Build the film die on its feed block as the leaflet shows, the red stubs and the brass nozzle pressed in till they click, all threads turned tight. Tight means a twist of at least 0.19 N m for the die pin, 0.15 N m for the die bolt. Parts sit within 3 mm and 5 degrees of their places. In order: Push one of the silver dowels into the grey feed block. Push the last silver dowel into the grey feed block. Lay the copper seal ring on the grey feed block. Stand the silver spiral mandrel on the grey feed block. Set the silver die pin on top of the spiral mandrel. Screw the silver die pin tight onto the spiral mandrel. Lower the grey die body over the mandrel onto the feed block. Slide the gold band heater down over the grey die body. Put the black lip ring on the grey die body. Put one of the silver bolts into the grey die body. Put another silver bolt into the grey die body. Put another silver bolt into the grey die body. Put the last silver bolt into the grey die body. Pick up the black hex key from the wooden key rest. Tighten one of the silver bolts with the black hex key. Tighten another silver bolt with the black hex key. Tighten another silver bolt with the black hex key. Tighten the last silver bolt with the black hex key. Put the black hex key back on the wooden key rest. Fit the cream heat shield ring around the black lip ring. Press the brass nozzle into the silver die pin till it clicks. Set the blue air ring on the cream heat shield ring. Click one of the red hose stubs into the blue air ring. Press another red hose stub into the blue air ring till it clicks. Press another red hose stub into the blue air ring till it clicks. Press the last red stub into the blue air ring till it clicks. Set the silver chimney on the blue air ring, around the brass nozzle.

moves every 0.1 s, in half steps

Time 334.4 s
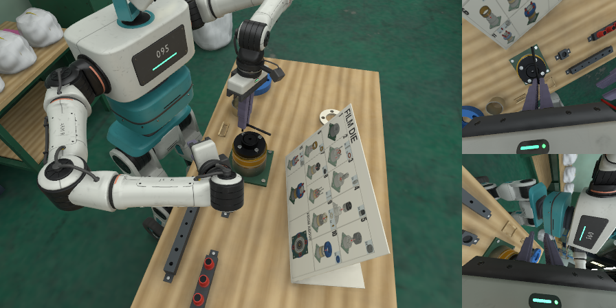C553 R470650369465550579479413546026e418615322 L503657395491599487446485417005e534593474

L461494486488468507500
L462492488488466507500
L462492488490466506500
L464494487489466504500e490476499
L464494487488466503500
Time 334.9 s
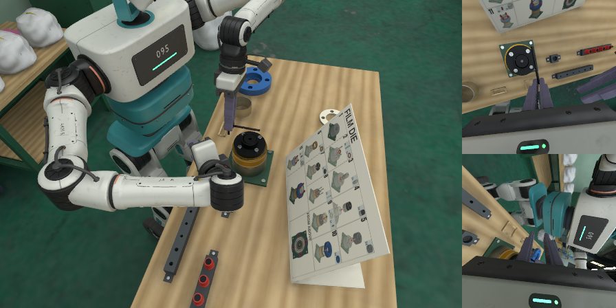C553 R470650369465550579479413546026e418615322 L493655391492596474475473407005e533589475

L464494487488466503500
L464494487488466503500
L466494486488466503500
R503498501 L466492486487466501500
R518492510 L467492487488466500500
